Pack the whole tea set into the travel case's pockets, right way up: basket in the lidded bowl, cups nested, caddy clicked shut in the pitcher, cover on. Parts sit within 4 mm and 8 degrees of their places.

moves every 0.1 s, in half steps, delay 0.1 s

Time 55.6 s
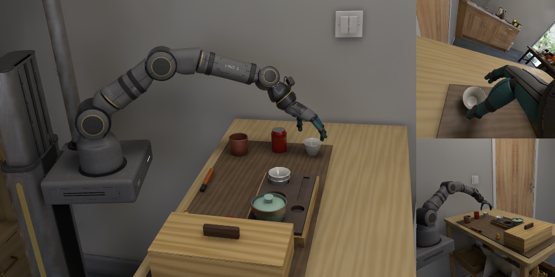C525 R564672613525594523566500425077t513495604i518584605m503584605e457610616

hold
hold
hold
hold
R501514498
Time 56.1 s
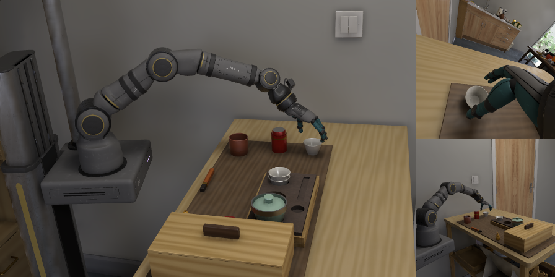C525 R564674613525594523566500425077t513495604i518584605m503584605e457611616

R501528498
R501540498
R500542500
R500530500
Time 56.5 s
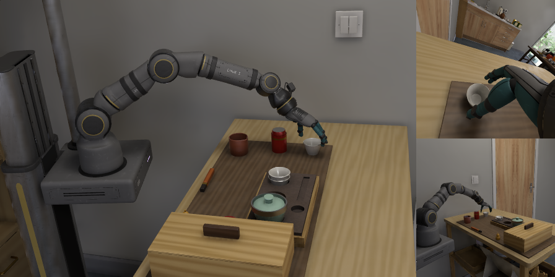C525 R564678613525594523566500425077t513495604i518584605m503584605e458612616

hold
hold
hold
hold
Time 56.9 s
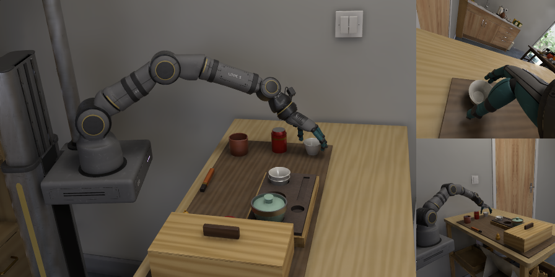C525 R564681613525594523566500425077t513495604i518584605m503584605e459613617

Rt500503500i500497500m500497500
Rt500506500i500495500m500495500
Rm500495500
Rt500505500i500496500m500495500
Rt500505500i500495500m500495500
Rt500506500m500495500
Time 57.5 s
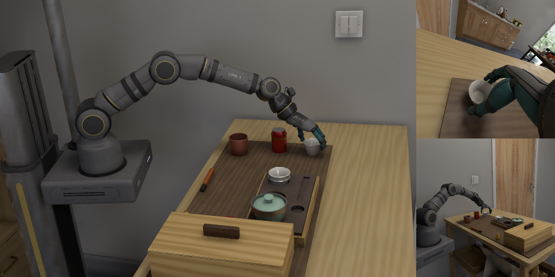C525 R564681613525594523566500425065t513501604i518579605m504578605e459613617

Rt500505500i500496500m500495500
Rt500505500i500495500m500495500
Rt500505500m500495500
Rt500505500i500495500m500495500
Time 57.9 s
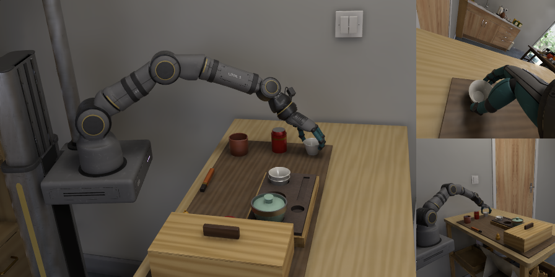C525 R564681613525594523566500425054t513506604i518573605m504572605e459613617

Rt500501500i499500500m500499500
Rt500505500i500497500m500499500
Rt500510500i500495500m500498500
Rt500514499i500492500m500496499
R499496497
R498482495i500491500m500494499
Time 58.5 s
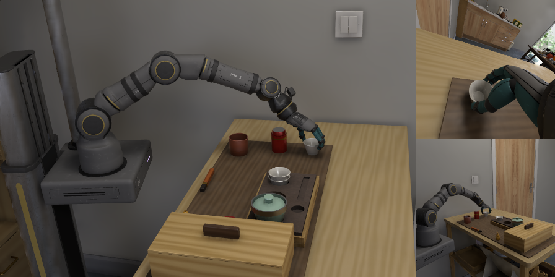C525 R564681613525594523566500425050t513509605i518572605m503570605e459613617

R492466488500502500500t501512499
R480450466500506500500
R464442440500510500500m500495499
R451446415500512500500
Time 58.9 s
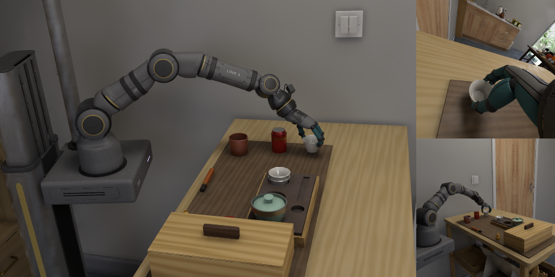C525 R563677612526594523566500425049t513509605i518571606m503570605e457611616

R440452399500512500500
R436462392500514500500
R434466388500516500500
R432468386500516500500
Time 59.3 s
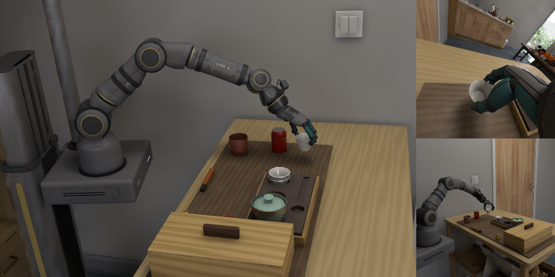C525 R555669597528594521560500420049t513509605i518571606m503569605e450601612

R432468386500516500500
R432470386499514502500
R432472388499512502500
R435476391501510503500
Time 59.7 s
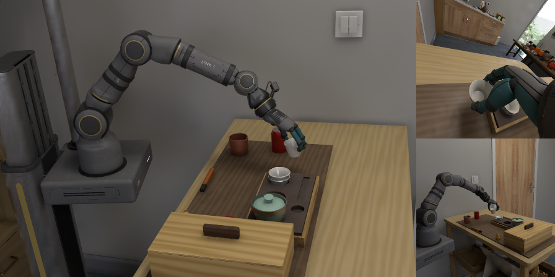C525 R545664579530594518553500415049t513509605i518571606m503569605e443594607

R439482397502508501500
R455496421500506500500
R469508448
R484514472
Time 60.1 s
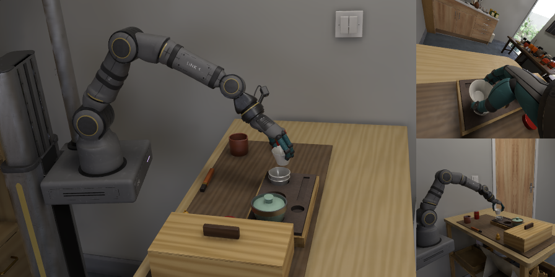C525 R535661562530594517549500413049t513509605i518571606m503569605e437590601

R493512486
R497506492
hold
hold
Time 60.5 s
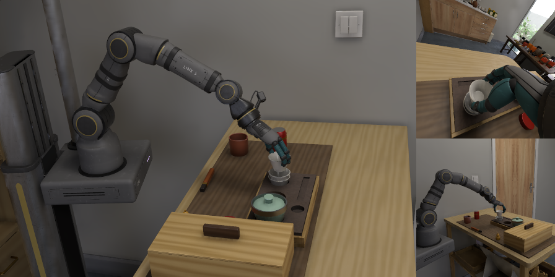C525 R533663559530594517548500413049t513509605i518571606m503569605e436590600

hold
R500500500
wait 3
R500510500499500502500
R499522502497500503500
R501534503
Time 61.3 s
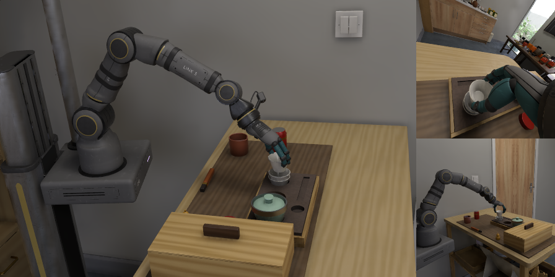C525 R533663559530594516548500413049t513509605i518571606m503569605e437590600

R501538503
R500536500i498492499m501496500
R500528500
hold
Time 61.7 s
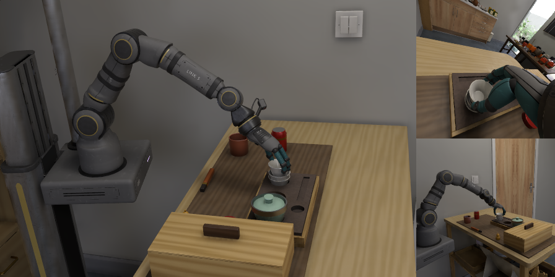C525 R533669559529595515548499413049t513509605i518571606m503570605e439592601

R501508498
hold
hold
R500500500
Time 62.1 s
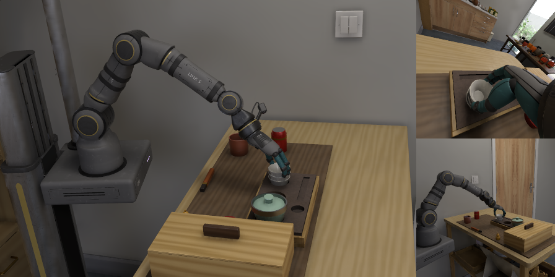C525 R533671559529595515548499413049t513509605i517571605m504570606e440592601

hold
Rt500506500i500496500m500498500
Rt500499500i500499500m500499500
Ri500501500m500501500
Rt500499500i500502500m500502500
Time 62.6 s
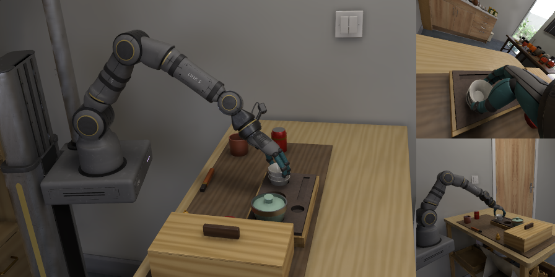C525 R533671559529595515548499413051t513507605i517571605m503570606e440592601

Rt500499500i500503500m500503500
Rt500498500i500503500m500503500
Rt500492500i500508500m500508500
Rt500491500i500508500m500509500
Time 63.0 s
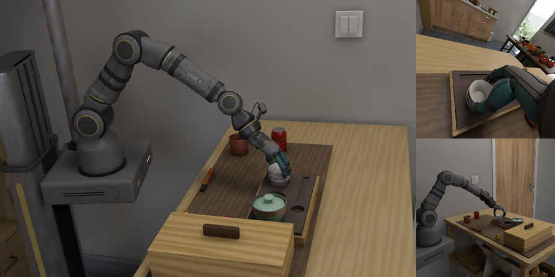C525 R533671559529595515548499413056t513506605i517575605m503573606e440592601

Ri500505500
hold
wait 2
R500482500t500497500i501503500m500503500
R499464502500496500500
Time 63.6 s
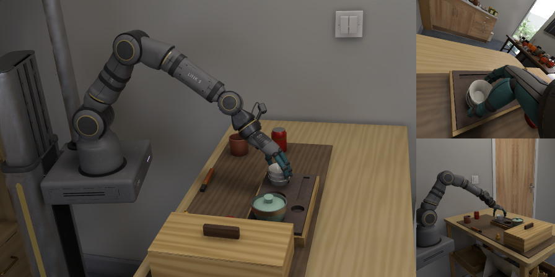C525 R533671559529595515548499413072t513497605i517581605m503581606e440592601

R495452513500486500500
R489454528499472502500
R479464550499462502500
R474474569499456502500
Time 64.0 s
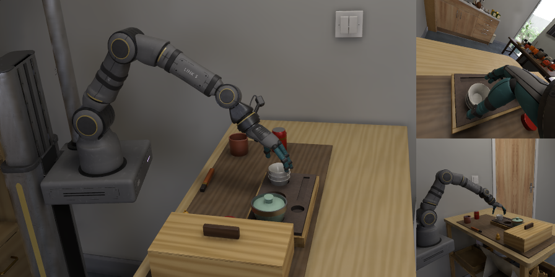C525 R532665561528595517554499416078t513494605i518584605m503584606e436590600

R469484585500454500500
R467494590502452501500
R468500588502452501500
R468502582499452502500
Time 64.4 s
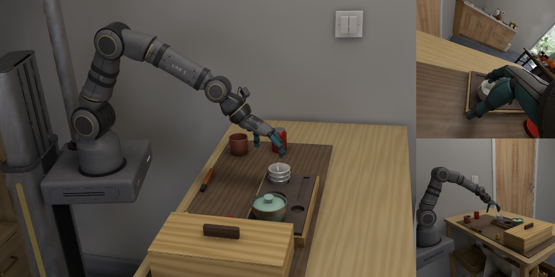C525 R527662573523595522573499431078t513494605i518584605m503584606e428586599

R472502579499452502500
R472504577499452502500
R472504577502452501500e473496480
R472504577502452501500
